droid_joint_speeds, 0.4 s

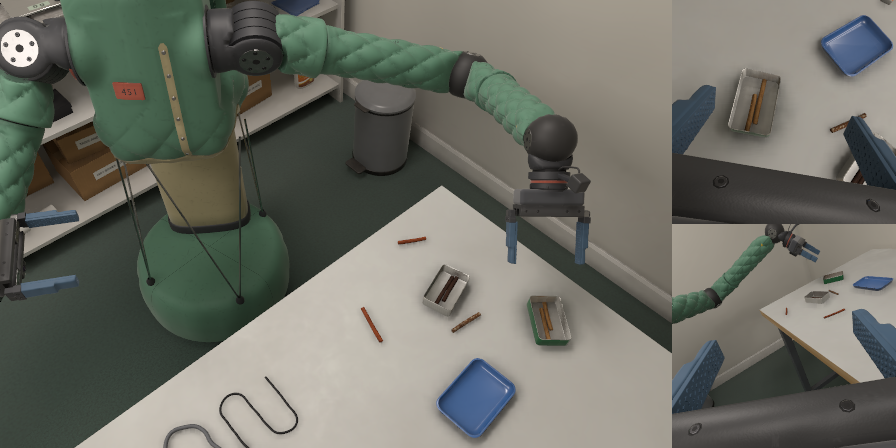R joints 41 21 -14 117 -71 76 -24, 655 -51 260, -14 99 -7, 99 13 -10, 110. L joints -15 73 37 106 -101 67 -2, 678 739 144, 72 -9 -69, -13 -99 0, 110. Torso joints 511. Camera 1216 294 949, -63 8 -77, 12 99 0

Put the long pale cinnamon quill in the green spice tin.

[0.00, 0.00, 0.00, 0.00, 0.00, 0.00, 0.00, 0.00, 0.00, -0.01, 0.02, 0.01, 0.00, 0.02, 0.00, 0.00, 0.000]
